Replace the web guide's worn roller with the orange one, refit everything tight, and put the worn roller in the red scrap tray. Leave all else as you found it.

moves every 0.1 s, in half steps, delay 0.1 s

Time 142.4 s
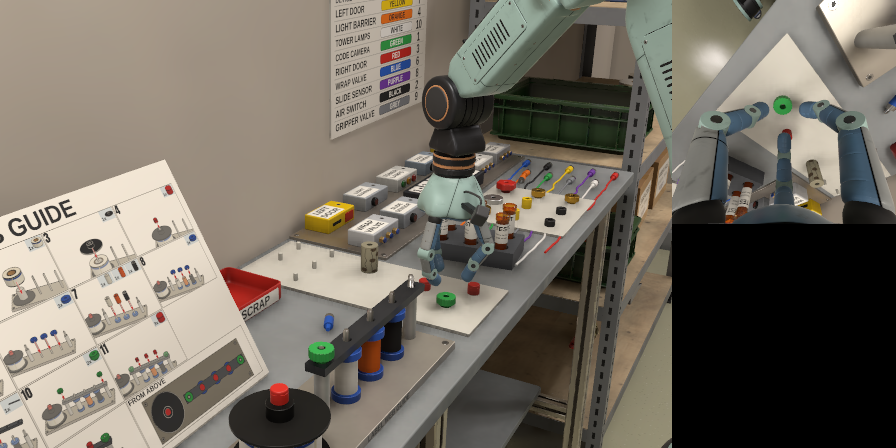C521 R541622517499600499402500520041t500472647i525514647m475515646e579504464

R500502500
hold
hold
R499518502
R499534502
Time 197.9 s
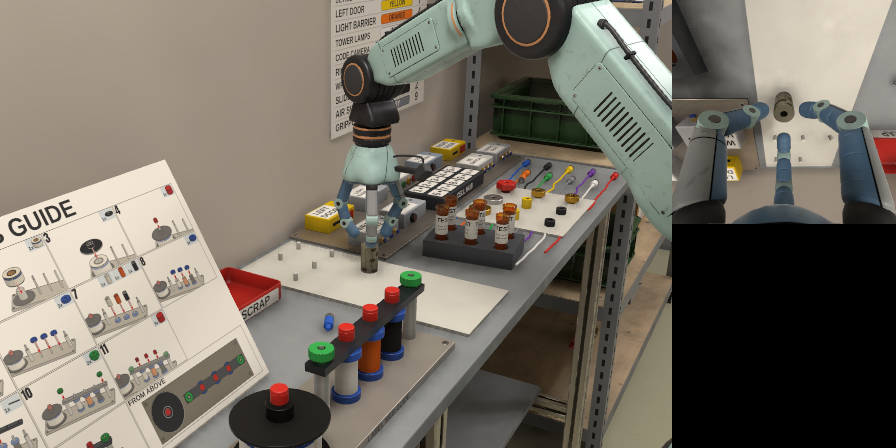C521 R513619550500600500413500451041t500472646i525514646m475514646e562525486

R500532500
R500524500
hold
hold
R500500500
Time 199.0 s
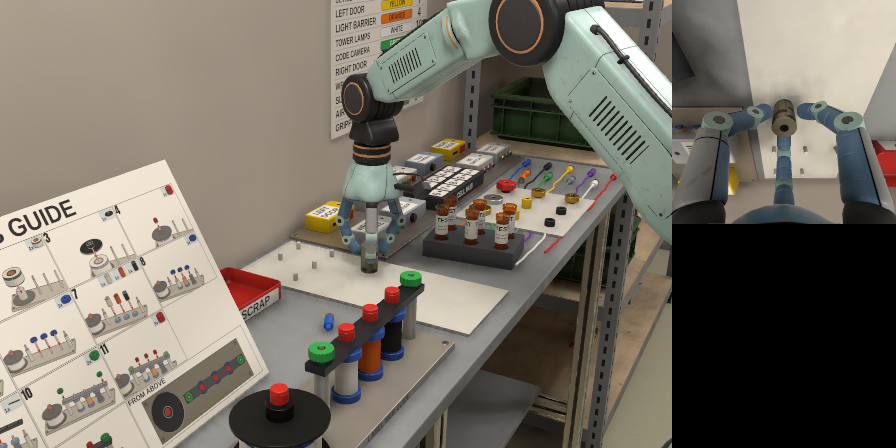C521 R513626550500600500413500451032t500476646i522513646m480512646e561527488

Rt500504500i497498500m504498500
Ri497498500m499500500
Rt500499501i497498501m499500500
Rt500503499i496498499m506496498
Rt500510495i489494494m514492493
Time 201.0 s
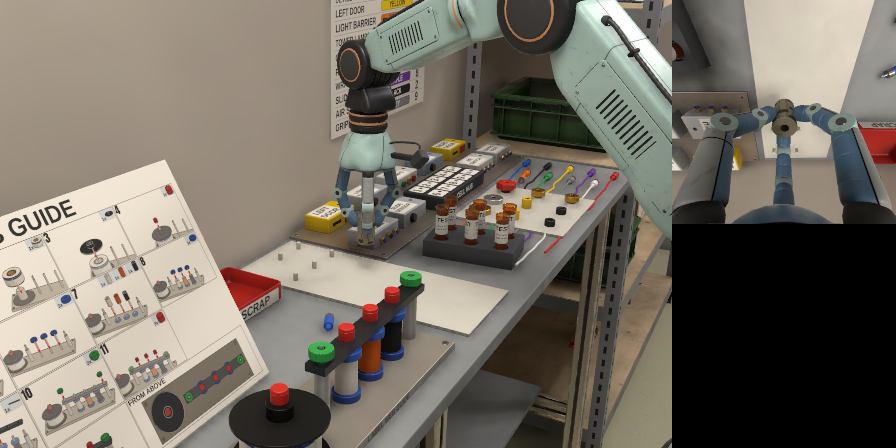C521 R511611549500600500413500451022t500481646i517510646m483509646e563523485

R425456456i488491493m515493493
R412470448
R407482445
R407494445i486491492m515491492
R407500443i487492493m514492493
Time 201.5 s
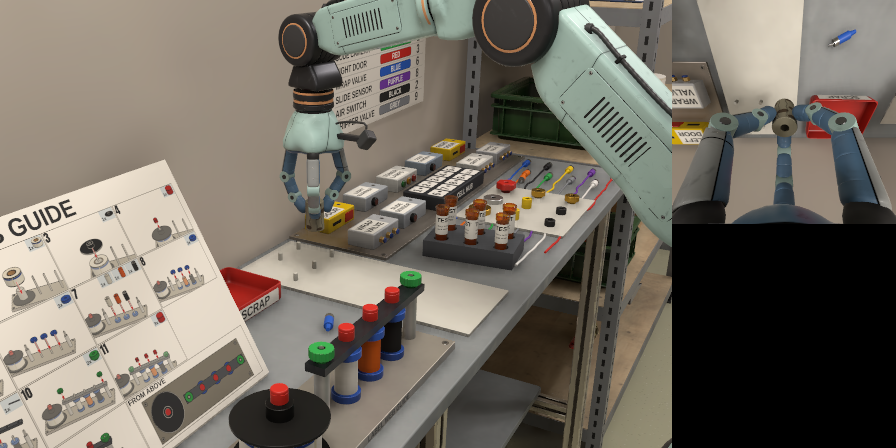C521 R489602535500600501413501451022t500481646i518509646m484510646e555526480

R406506442i486491492m515491492
R411510446i487492493m514492493
R425520454t500513494i485491491m516491491
R441530464t500511495i487492493m514492493
R464534478
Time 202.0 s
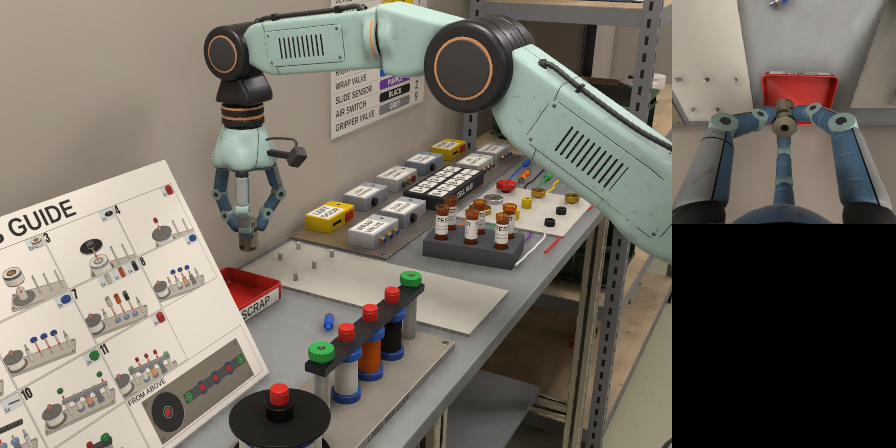C521 R464606520500600500413501451022t500481646i517509645m483509646e539541476

R482530489
R494518498
hold
hold
hold
R501510496
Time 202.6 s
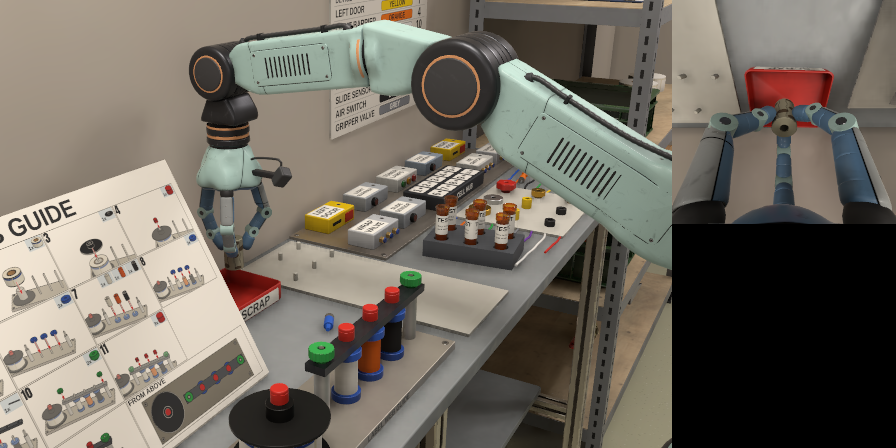C521 R462610519500600500413500451022t500481646i517509646m483509646e537543476

R500524492
R498538493
R498550493
R499552496
R501544498
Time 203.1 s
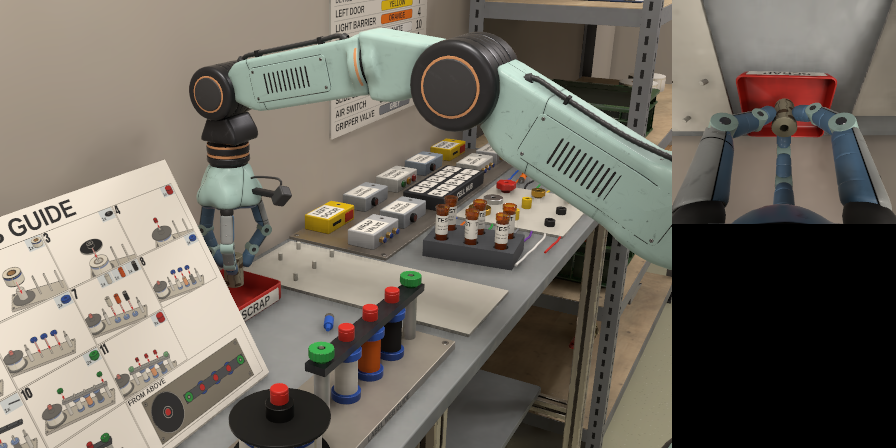C521 R462618517500600500413500451022t500481646i517509646m483509646e537544476

R500532500i488491493
R500522500
hold
R500502500
hold
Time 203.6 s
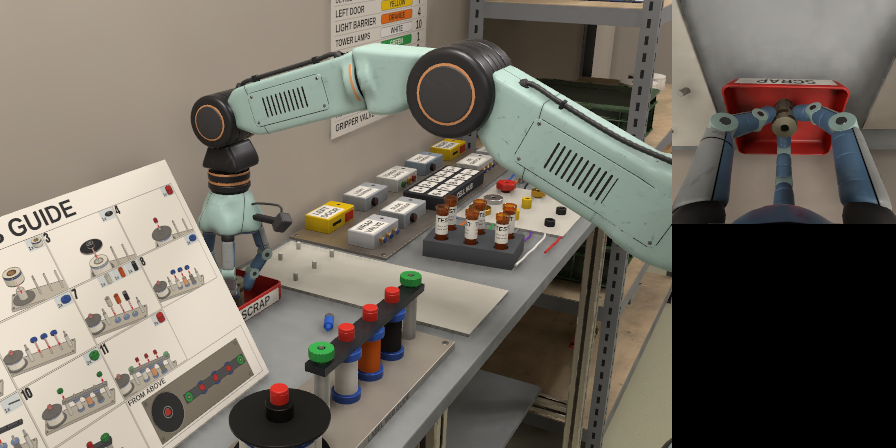C521 R462626517500600500413500451022t500481646i518509646m484509646e536545476

hold
Rt500506498i493496497m507496497
Rt500499500i499500500m501500500
Rt500498500i502501500m498501500
Rt500496500i503502500m496502500
Rt500491500i508504500m491505500
Rt500491500i508505500
Rt500494500i504503500
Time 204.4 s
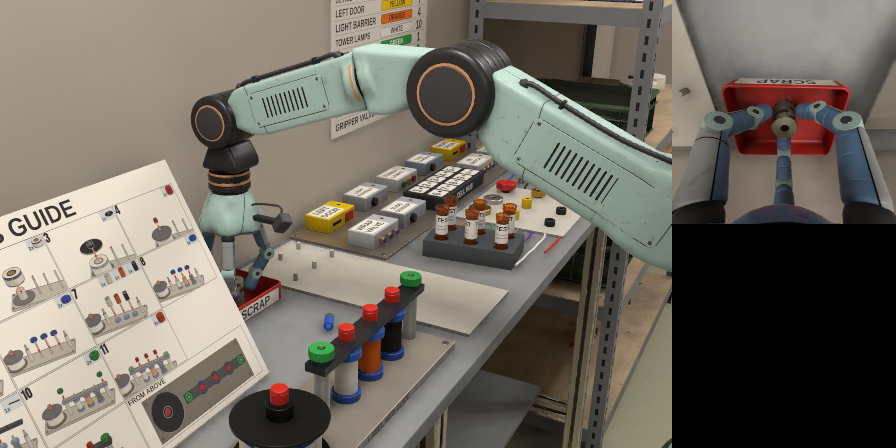C521 R462626517500600500413500451040t500472646i525513646m476514647e536545476

Rm498501500
R500492500
R500480500
R500464500
R502448501i500500501
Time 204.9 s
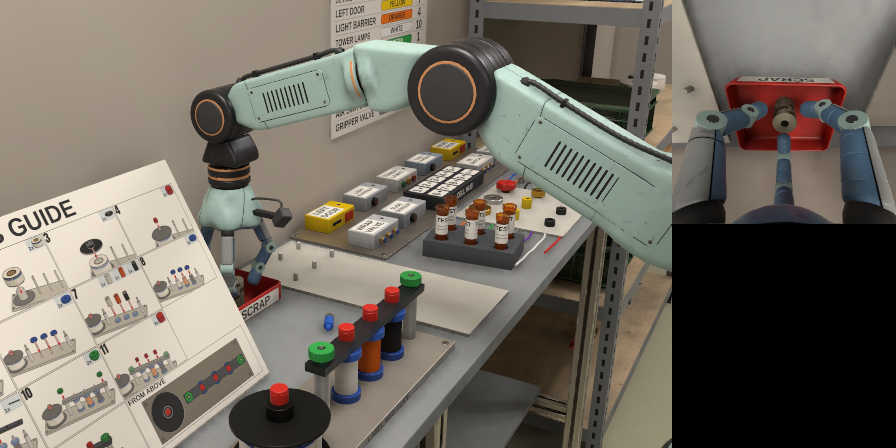C521 R462623517500600500413500451044t500470646i526514646m474515647e536545476

R510434494
R520422487
R532422479
R539436477
R537454479
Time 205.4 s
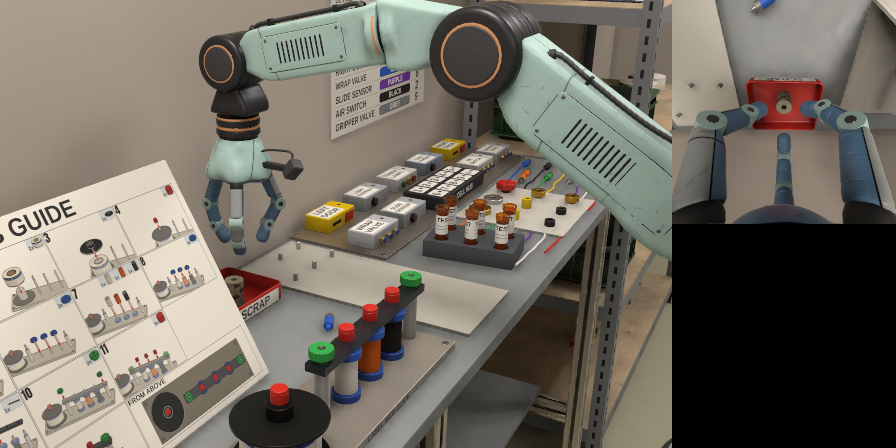C521 R467605514499600501413500451044t500470646i526515647m474515647e542534473

R529472483
R517484490
hold
hold
R500500500
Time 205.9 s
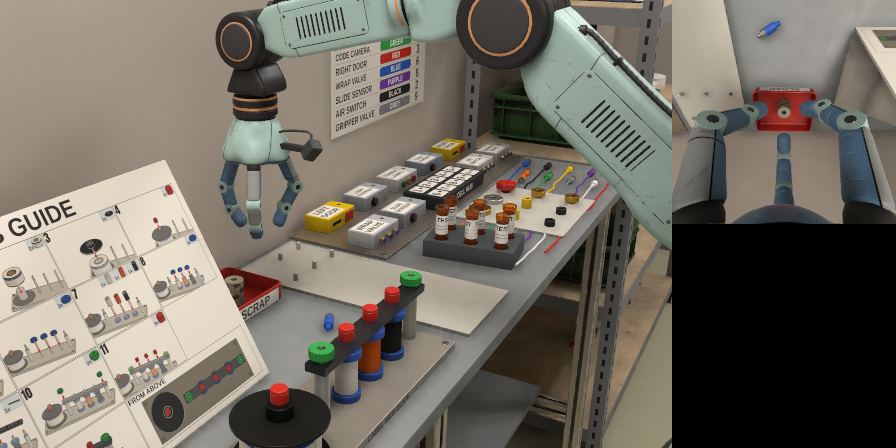C521 R472599511500600500413500451044t500470646i526515647m474515647e548525469

hold
hold
hold
hold
hold
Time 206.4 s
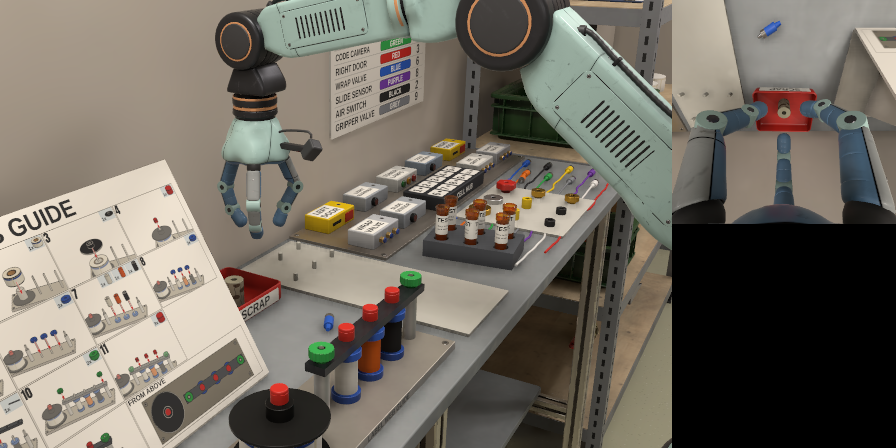C521 R472599511500600500413500451044t500470646i526515647m474515647e548525469

hold
hold
hold
hold
hold
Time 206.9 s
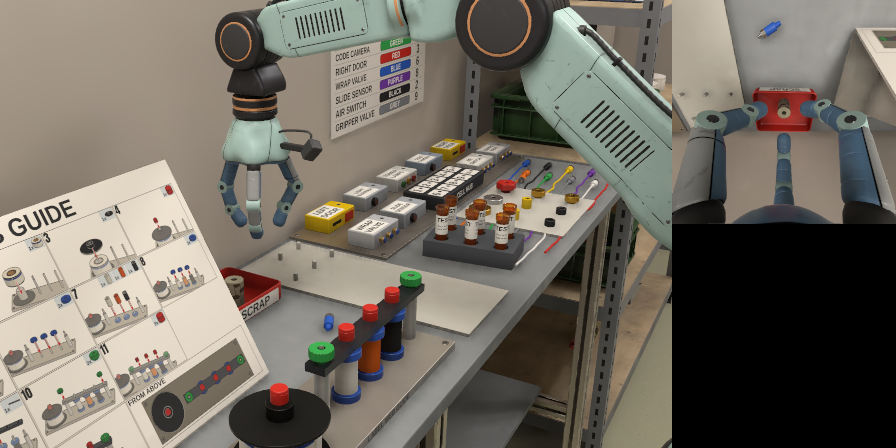C521 R472599511500600500413500451044t500470646i526515647m474515647e548525469

done
